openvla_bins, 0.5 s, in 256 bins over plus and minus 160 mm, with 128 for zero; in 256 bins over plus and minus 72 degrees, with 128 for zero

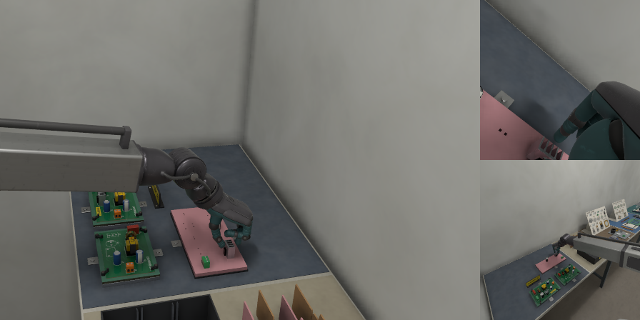R -21 178 1218, -7 89 45, 95 -8 31, 8, tips 15 29 122, 15 66 123, 6 36 87, -9 32 78, -18 32 70. Base. Camera 758, 8 -89 -45

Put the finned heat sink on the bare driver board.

127 134 132 128 128 128 0 129 136 126 129 120 127 129 126 125 129 127 125 129 127 125 128 128 128
